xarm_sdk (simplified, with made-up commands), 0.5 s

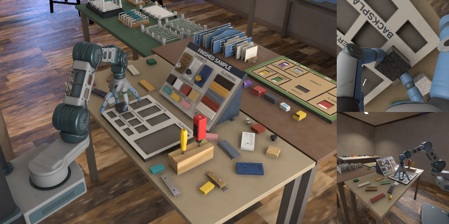R 594 235 51, -6 -3 -100, 18 98 -4, 46, tips 0 -32 157, 107 0 151, 0 33 157, -107 0 151. Base. Camera -344 -1077 1137, 57 59 -58, 71 -70 -1
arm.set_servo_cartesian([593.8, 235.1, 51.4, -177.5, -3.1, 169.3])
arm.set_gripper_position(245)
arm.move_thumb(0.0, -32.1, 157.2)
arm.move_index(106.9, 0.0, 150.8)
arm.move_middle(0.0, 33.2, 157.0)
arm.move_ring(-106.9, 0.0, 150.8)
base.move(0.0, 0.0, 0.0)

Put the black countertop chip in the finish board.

arm.set_servo_cartesian([596.9, 238.0, 40.0, -178.0, -2.2, 169.4])
arm.set_gripper_position(166)
arm.move_thumb(0.0, -29.0, 156.2)
arm.move_index(107.0, 0.0, 150.7)
arm.move_middle(0.0, 27.5, 155.1)
arm.move_ring(-106.9, 0.0, 150.7)
